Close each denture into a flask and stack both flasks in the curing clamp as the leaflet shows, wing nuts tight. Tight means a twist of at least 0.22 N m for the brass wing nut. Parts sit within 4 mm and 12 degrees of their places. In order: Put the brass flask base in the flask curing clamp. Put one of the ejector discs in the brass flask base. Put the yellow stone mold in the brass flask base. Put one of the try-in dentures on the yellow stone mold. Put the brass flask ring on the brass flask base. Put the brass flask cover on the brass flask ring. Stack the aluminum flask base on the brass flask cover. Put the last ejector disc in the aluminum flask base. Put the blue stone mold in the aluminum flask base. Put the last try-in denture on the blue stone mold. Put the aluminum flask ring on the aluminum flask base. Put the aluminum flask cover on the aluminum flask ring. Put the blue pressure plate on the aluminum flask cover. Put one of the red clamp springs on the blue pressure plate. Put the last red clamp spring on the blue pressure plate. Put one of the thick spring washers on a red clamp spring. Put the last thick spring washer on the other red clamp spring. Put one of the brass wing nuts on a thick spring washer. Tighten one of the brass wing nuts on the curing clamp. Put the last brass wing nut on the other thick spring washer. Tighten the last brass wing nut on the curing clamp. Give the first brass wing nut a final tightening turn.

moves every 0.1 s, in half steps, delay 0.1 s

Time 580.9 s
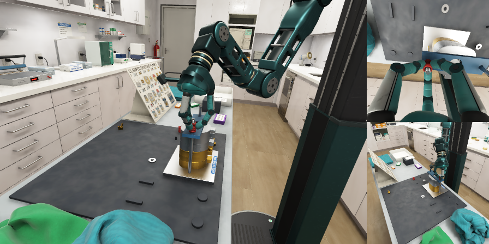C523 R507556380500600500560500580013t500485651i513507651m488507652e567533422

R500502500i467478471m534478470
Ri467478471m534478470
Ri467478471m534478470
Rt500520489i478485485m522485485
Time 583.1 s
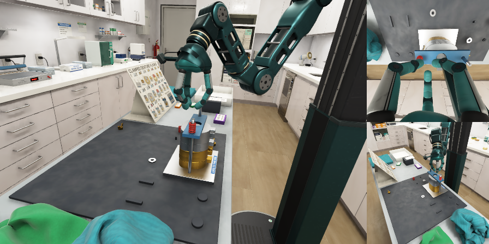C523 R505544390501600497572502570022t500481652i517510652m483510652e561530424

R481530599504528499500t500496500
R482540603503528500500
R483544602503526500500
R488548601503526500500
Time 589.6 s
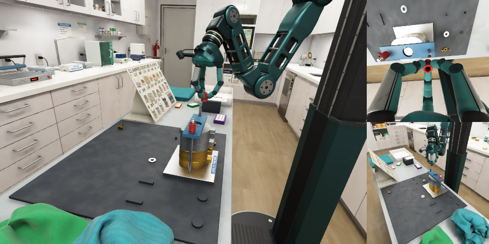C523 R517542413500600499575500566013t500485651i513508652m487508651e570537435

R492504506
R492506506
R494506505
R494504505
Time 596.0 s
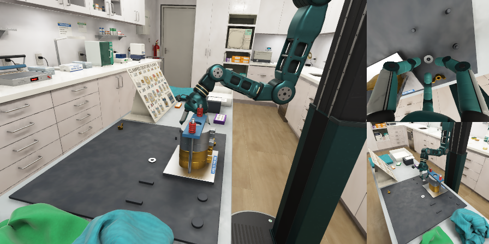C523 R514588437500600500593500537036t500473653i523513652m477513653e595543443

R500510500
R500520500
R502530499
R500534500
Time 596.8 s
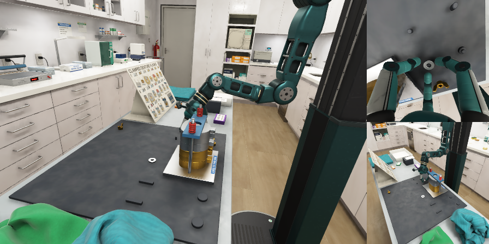C523 R514596437500600500593500537036t500474653i523513652m477513653e596543443

Rt500505500i496497500m505497500
Rt500505500i496497500m505497500
Rt500505500i496497500
Rt500505500i495497500m506497500
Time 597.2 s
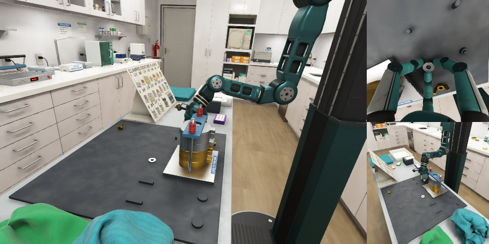C523 R514597437500600499593500537024t500480653i518511653m482511653e596543443

Rt500500499i500500499m506496499
Rt500512494i484491491m517490491
Rt500523486i471483479m530483478
Rt500532480i462478468m538478466
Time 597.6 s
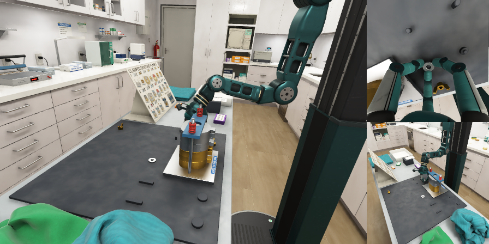C523 R514597437500600499593500537020t500482652i517510652m484509654e596543443

Ri463479469
Rt500529481i464479470m538478466
R500498500t500528482i465480471m538478467
R499486498502498499500
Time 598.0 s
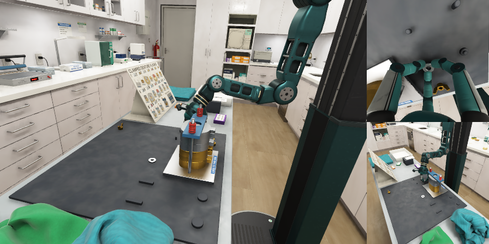C523 R514597437500600499593500537017t500485651i515509651m484509653e596543443

R498466497500494500500
R491438495500488500500
R485414491499484498500t500523486i470483478m533481474
R478398484499482498500t500521488i472485481m531482477
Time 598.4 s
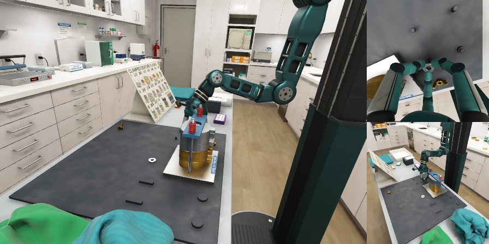C523 R513591437500600500591500541017t500485651i515509651m484509653e594543443

R473394478499480498500t500524486i469483477m535480472
R469394471498480497500t500527483i466481473m538478467
R470398465496484495500t500528482i464480471m539478465
R473408455496488495500i465480471
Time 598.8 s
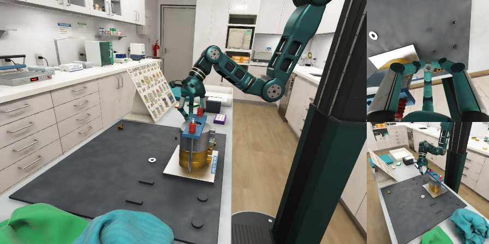C523 R508569432501600499585500553017t500485651i515509651m484509653e581541443

R479420448498492497500t500526484i467482475m537479469
R486434437500494497500t500524485i469483477m535480472
R493446427t500524486i469483478
R501458410500498500500i469483477m535480471
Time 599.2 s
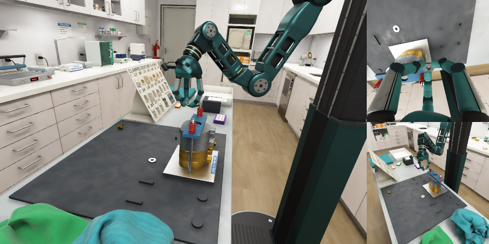C523 R503552422503600498581499559017t500485651i515509651m484509653e567536439

R509468399498496501500i469483477
R516476391500490503500i469484477
R519484391500484503500t500522487i471485480m533481474
R518492397500478503500t500520489i474487483m531482477
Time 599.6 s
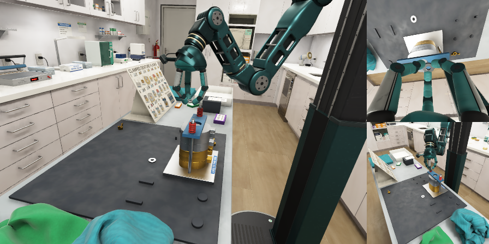C523 R505545401503600498579499562017t500485651i515509651m484509653e563532429

R518498410498474501500i473487483
R514506430500474500500t500521488i472486481m532481475
R510510454500476500500t500521489i473486482m531482476
R506514475500482500500t500520489i473487483m531482477
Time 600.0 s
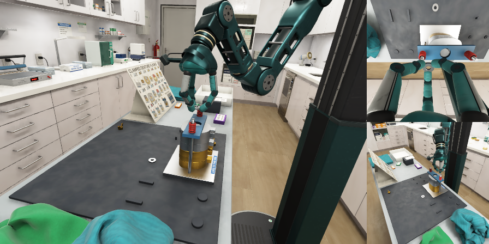C523 R509544382502600499567500574017t500485651i515509652m484509653e563530420

R504512489500488500500i473487483
Ri473487483
R500502500i473487483
Ri473487483
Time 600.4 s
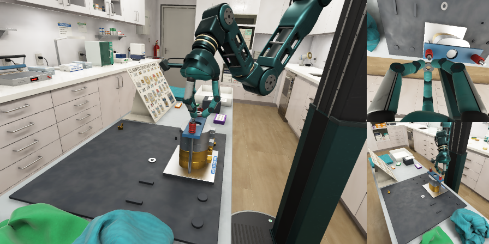C523 R510546379502600500559499580018t500484651i515509652m484509653e563530419

Ri473487483
Ri473487483
Ri473487483
Ri473487483
R497502502i473487483m531482476
R492504503i473487483
R491504502499500498500i473487483
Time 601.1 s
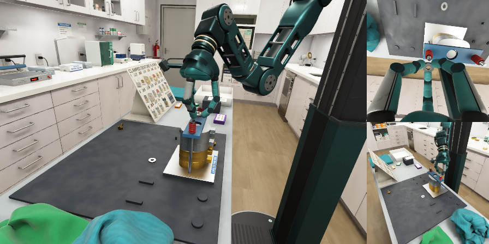C523 R509547379502600499560499580018t500484651i515509652m484509653e563530420

R491504502i473487483
R492504503i473488483
R492504503t499520489i473488483
R494504502499500498500t499520489i473488483
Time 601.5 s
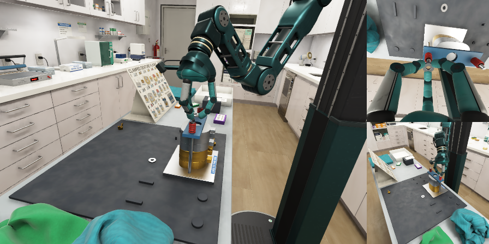C523 R507548380503600499560499580018t500484651i515509652m484509653e562530420

R496504501t499520489i473488483
R497506500t499520489i473488483
R498508501t499520489i473488483
R500512500t499520489i473488483
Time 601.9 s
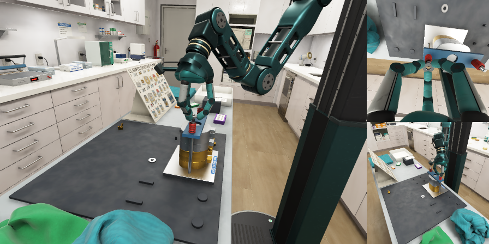C523 R506549380503600498560499580018t500484651i515509652m484509653e562530420

R500512500t499520489i473488483
R500512500t499520489i473488483
R501510502t499520489i473488483
R500514500t499523487i469486479m534480472
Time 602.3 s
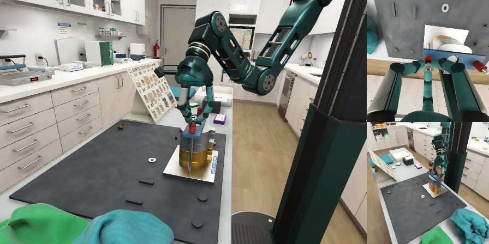C523 R506551380503600498560499580017t500484651i515509652m484509653e563530421

R499514498t499522487i470487480m533481473
R499512498t499520489i473488483m531482476
R500510500t499520489i473488483
Rt499521488i471487481m533481474
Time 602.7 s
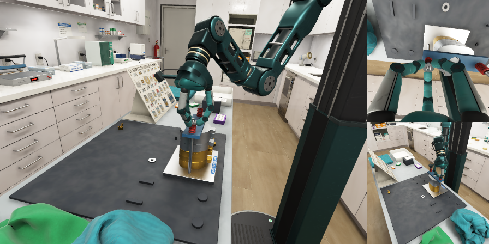C523 R506554380503600499560499580017t500484651i515509652m484509652e564531422

Rt499524486i468485478m535479470
R498506501502500499500t499527483i465483474m538478466
Rt499528482i463483472m539477464
R500504500t499522488i471486481m532481476
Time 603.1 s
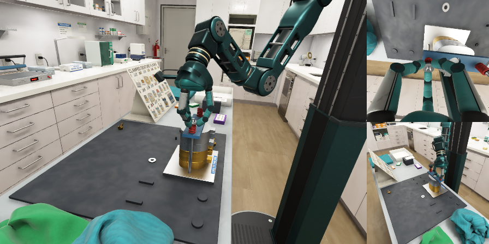C523 R506554380503600499560499580017t500485651i515509651m484509652e564531422

R500502500t500507497i489495495m512493494
R500500500t500499500i501500500m500500501
Rt500499500i501501500m499500500
Rt500498500i501501500m499501500
Rt500498500i501501500m499501499
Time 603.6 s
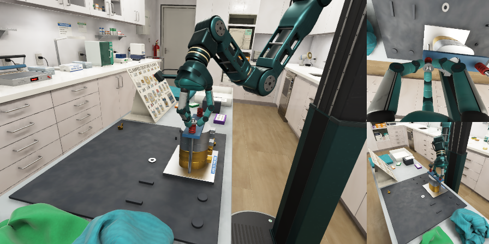C523 R506553380503600499560499580021t500483652i517510652m482510654e564531421

Rt500496500i503502500m497502499
hold
hold
R498484501t500498500
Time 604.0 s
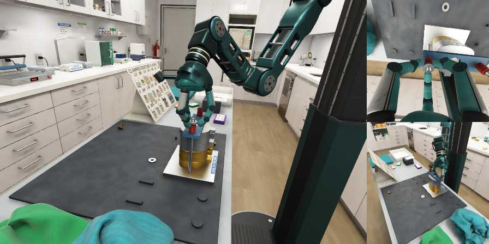C523 R506554380504600499560499580027t500479652i519511652m480512652e564531421

R497468502t500498500
R491456505499502498500
R485456510499504498500
R473468514500504500500i501500500
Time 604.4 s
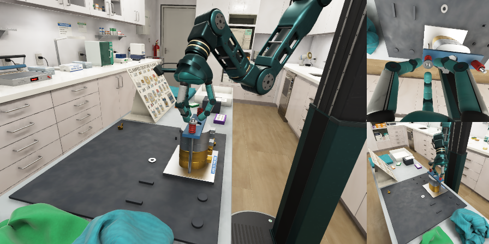C523 R506548380504600499560499580030t500477652i520512652m479512652e561529420

R464488518501504502500t500497500i503502500m498501500
R452512523501506502500
R443534527501508502500
R432556530501512502500
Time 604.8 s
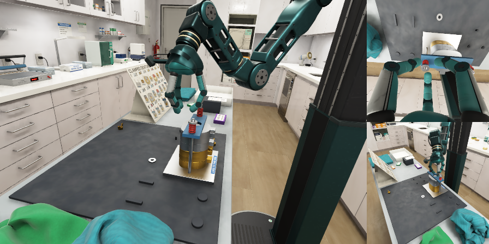C523 R498545384503600499563499578034t500475652i522513652m478513652e556526421

R431574532501514502500
R435586533500512503500
R443592534501512504500
R453596534501510504500
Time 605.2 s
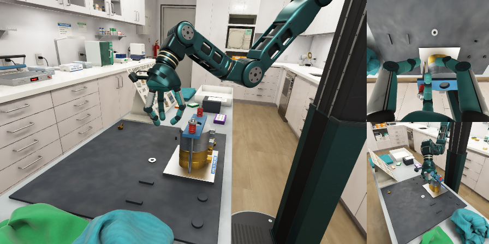C523 R484560390503600499569498572036t500474652i523513652m477513652e553525425

R462598532501508504500
R473590527501506504500
R482578519501504504500
R490558510
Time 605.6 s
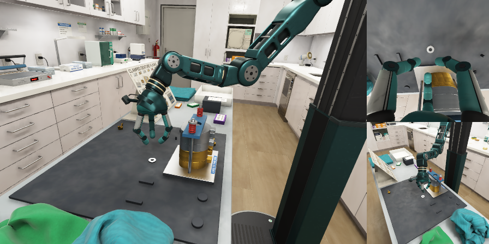C523 R476579397502600500574499568036t500474652i523513652m477513652e551524428

R497538505500502503500
hold
R501506502
hold
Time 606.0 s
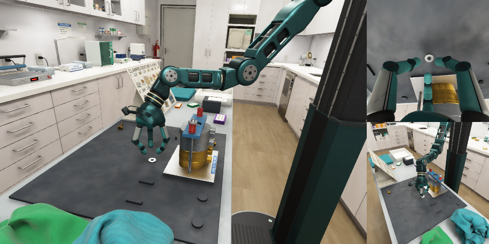C523 R475588398501600500575499566036t500474652i523513652m477513652e551524428

hold
hold
R501508502
R501520502
R502530503
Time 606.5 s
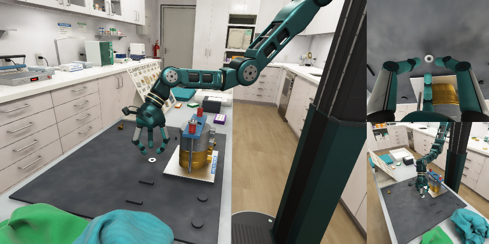C523 R475589398500600500575500567036t500474652i523513652m477513652e551524428

R501532502
R501532502
R501526502
R500518500
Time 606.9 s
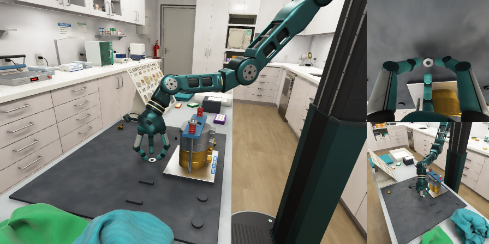C523 R475595399500600500575500566036t500474652i523513652m477513652e550524428

R500510500
hold
R500502500
hold
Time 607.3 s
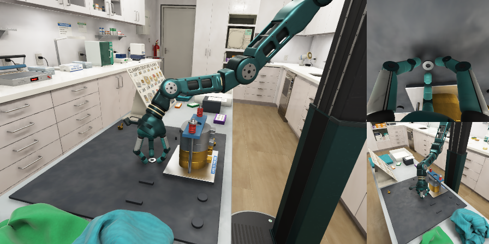C523 R475598399500600500575500566036t500474652i523513652m477513652e550523428

hold
Rt500504500i496498500m504498500
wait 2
Rt500504501i496498500m505497500
Ri496498501m505497500
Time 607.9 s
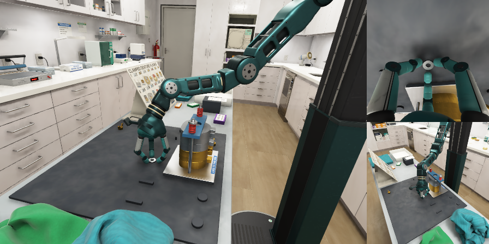C523 R475598399500600500575500567030t500478652i520511652m479512653e549523428

Rt500504500i496498500
Rt500506500i496497500m506497499
Ri495497500m506496499
R497502500t500503500i498499500m506496499
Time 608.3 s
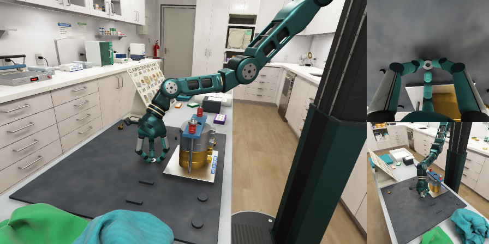C523 R475597399500600500575500567021t500483653i516509653m482511653e549523428

Rt500499500i500500499m505497500
R500504500t500504498i496497497m503498498
Rt500507496i491495495m506496496
Rt500508497i492495496
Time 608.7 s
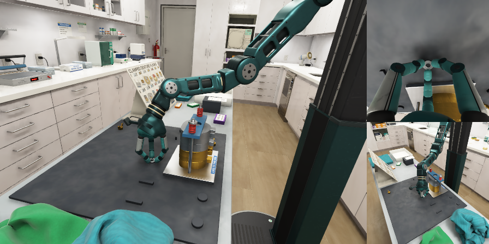C523 R475597399500600500575500567017t500484653i515509652m485509653e550523428

Rt500506498i494496498
R500502500i493496497m506497497
Rt500503499
R500504500
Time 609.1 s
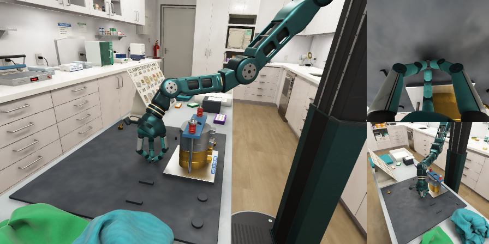C523 R475597399500600500575500567011t500489651i512507651m487508651e550523428

hold
hold
R501490502
R502472503
R505444506t500502499i494497497m505497498
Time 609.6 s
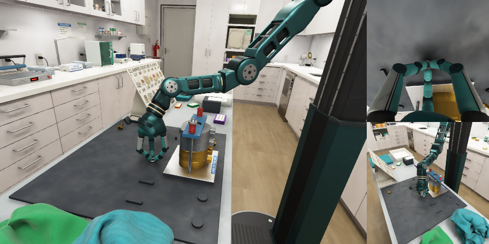C523 R475596399500600500575500567011t500489651i512507651m487508651e550524428

R513420513500498500500t500501499i496498498m504498498
R519404521499498498500i495497498
R527400525t500502499m505497498
R534402527t500503499i494496497m506497497
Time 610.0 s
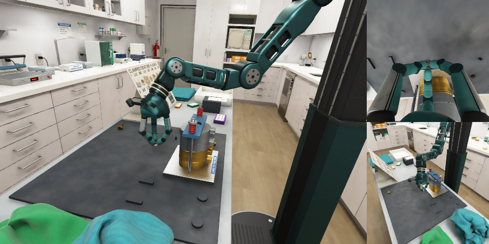C523 R478579402500600499574501567011t500488651i512507651m487508651e554527430

R541406526500502497500
R554412524
R564418521
R576426519502500499500
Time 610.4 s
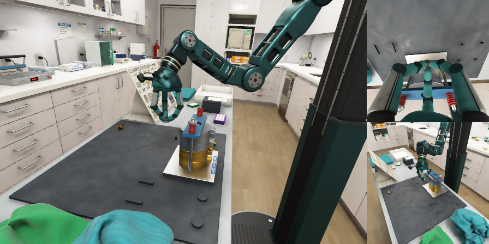C523 R488560407500600499575501567010t500488651i512507652m487508651e558530433

R583432519
R586444516502500499500
R582456514502502499500
R574474513
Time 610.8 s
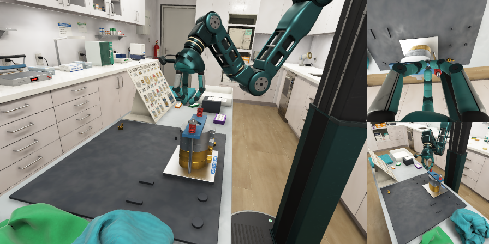C523 R505546411499600500575501566010t500488651i512507652m487508651e564534434

R564488511
R546502507
R527508505499500498500
R512508503t500503499i495497498m504497498
